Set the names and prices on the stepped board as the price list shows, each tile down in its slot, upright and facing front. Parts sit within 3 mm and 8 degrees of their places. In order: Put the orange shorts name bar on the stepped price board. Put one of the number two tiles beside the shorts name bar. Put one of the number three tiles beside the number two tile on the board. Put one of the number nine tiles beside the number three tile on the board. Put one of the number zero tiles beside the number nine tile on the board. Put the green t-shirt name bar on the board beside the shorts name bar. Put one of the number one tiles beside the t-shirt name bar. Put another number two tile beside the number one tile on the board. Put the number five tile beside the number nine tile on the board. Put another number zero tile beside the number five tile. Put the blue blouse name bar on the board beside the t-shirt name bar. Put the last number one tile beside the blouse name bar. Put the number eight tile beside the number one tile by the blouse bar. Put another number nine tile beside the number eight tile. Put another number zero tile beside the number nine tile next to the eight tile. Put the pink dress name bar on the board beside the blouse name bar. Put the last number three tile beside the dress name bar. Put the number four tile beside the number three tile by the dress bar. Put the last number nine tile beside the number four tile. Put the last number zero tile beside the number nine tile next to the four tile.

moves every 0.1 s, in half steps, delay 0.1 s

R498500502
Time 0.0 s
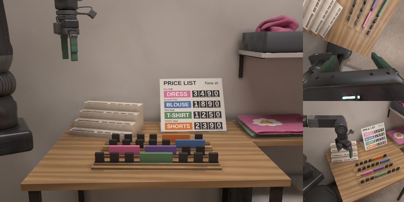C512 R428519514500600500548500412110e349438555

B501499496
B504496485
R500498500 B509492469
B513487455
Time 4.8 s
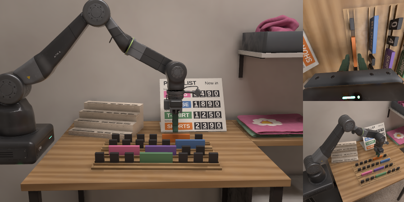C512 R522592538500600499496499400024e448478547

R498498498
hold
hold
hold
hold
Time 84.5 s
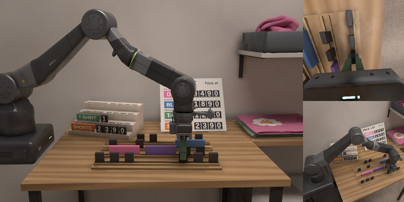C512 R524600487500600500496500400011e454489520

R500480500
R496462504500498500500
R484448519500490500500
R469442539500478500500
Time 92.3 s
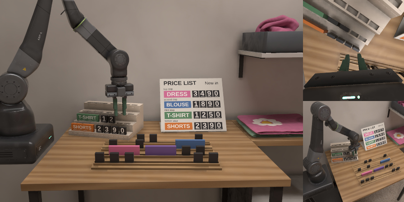C512 R466580558500600501597500525024e409449555

R523502460500568498500
R523502460500568498500
R521502458500568500500
R523504458500568500500
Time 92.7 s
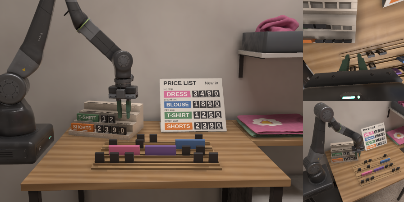C512 R471581549500600500597500474024e412450552

R523506460500568500500
R521506460500566500500
R523506460500566500500
R521506460500568500500
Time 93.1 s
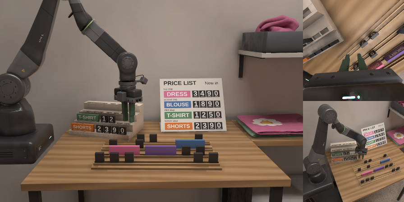C512 R476583540500600501572500431024e417452548

R521508460500568500500
R521508458498568500500
R521510460498564500500
R521514462500558500500
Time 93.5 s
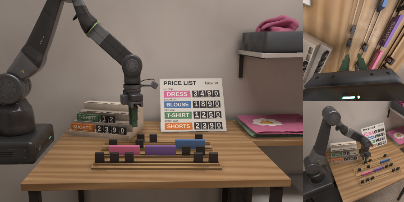C512 R481584532500600500534500406024e422455544

R521516462500546498500
R519520464500532500500
R516522471500520500500
R508528481
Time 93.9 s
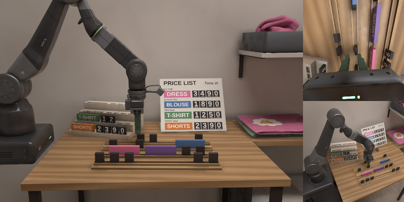C512 R486589523500600500498500400024e428458540

R503524490
hold
hold
R498498502
